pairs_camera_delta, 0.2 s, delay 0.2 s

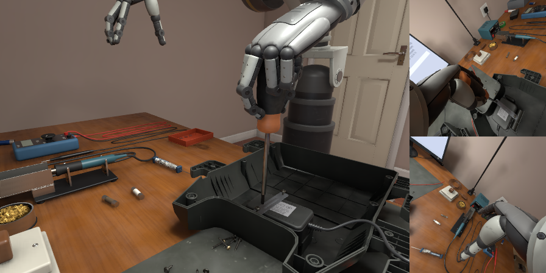R -127 -190 503, -1 95 30, -77 19 -61, 81, tips 13 -10 103, 18 89 104, 3 90 105, -11 90 102, -24 88 86. L 78 -37 309, 2 90 44, 92 -18 34, 20, tips 12 -24 104, 20 -55 105, 6 -57 104, -9 -36 47, -18 -35 43. Camera 254, 1 -95 -30

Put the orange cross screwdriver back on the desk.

R: position x=+0 y=+1 z=+0 rotation rx=+0.1 ry=+0.0 rz=-0.1 | L: position x=+4 y=+0 z=+2 rotation rx=+0.0 ry=+37.0 rz=+11.5 grip=-15 thumb thumb_x=+2 thumb_y=-20 thumb_z=-7 index index_x=-2 index_y=+8 index_z=-2 middle middle_x=-1 middle_y=+8 middle_z=-4 ring ring_x=+0 ring_y=+0 ring_z=+0 little little_x=+0 little_y=+0 little_z=+0
